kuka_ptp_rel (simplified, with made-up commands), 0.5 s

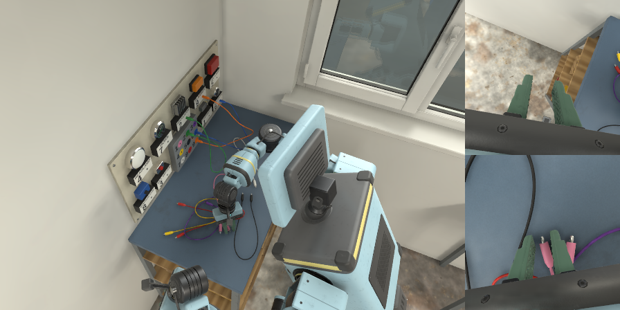R joints 125 16 -96 100 103 -74 -54, 432 25 19, -18 20 -96, 70 71 2, 22. L joints 130 72 -51 114 90 -115 48, 450 416 293, 41 9 -91, 18 -98 -1, 28. Torso joints 313. Base. Camera 177 586 1279, 25 -57 -78, -91 -42 1

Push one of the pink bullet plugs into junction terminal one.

R: PTP_REL {A1 -6.36, A2 6.55, A3 8.13, A4 -7.88, A5 14.57, A6 -2.74, A7 -15.60}
L: PTP_REL {A1 0.01, A2 0.14, A3 0.06, A4 -0.03, A5 0.05, A6 0.03, A7 -0.13}
